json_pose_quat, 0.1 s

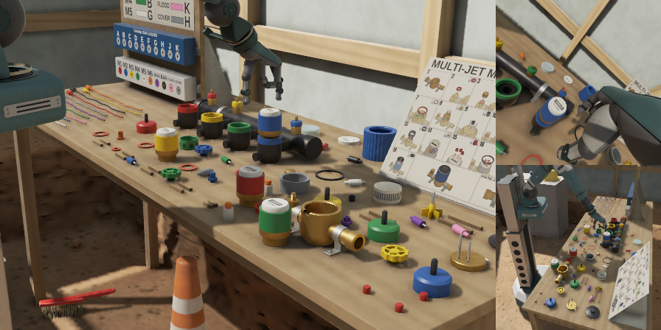R 607 -184 176, 1 1 -100, 93 -36 1, 46, tips 15 5 124, 15 89 125, 6 43 73. Base. Camera -555 -1088 504, 73 60 -32, 63 -77 1
{"arm": {"position": [0.607, -0.184, 0.176], "rotation": [0.001, -0.824, -0.567, -0.006], "gripper": 0.046, "thumb": [0.015, 0.005, 0.124], "index": [0.015, 0.089, 0.125], "middle": [0.006, 0.043, 0.073]}, "base": [0.000, 0.000, 0.000]}

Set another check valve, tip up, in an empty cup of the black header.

{"arm": {"position": [0.562, -0.205, 0.146], "rotation": [0.003, -0.841, -0.541, -0.002], "index": [0.014, 0.088, 0.126], "middle": [0.006, 0.043, 0.074]}}
